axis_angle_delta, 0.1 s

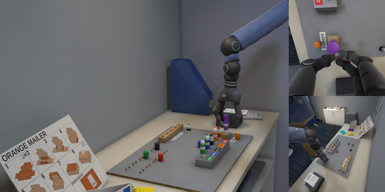R 519 -559 69, 6 -2 -100, 91 -42 6, 4, tips 0 -15 176, 15 16 178, -15 7 176. Base. Camera 586 1161 603, 18 -96 -23, -98 -18 -3

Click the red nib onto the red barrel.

position: 0.0 0.0 4.2; rotation: -0.36 0.93 0.05 0.2; gripper: 0.0; thumb: 0.0 0.3 -0.1; index: 0.0 -0.4 -0.1; middle: 0.0 0.0 0.0
base: 0.0 0.0 0.0
